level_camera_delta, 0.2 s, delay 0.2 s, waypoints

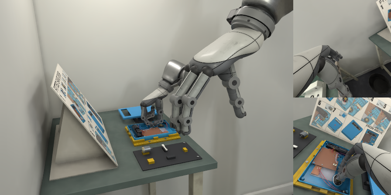R 10 389 924, 3 98 -19, -99 0 -16, 0, tips 18 43 122, 20 58 124, 7 48 72, -11 45 64. L 100 158 406, 0 100 0, 92 0 39, 104, tips 9 10 133, 25 -112 135, 6 -113 135, -11 -113 131. Base. Camera 410, -1 29 96, 100 4 0

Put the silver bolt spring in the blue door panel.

R500502498500500500500t501503499i500498499m500500500r500500500 L500500500500500500500 B500500500
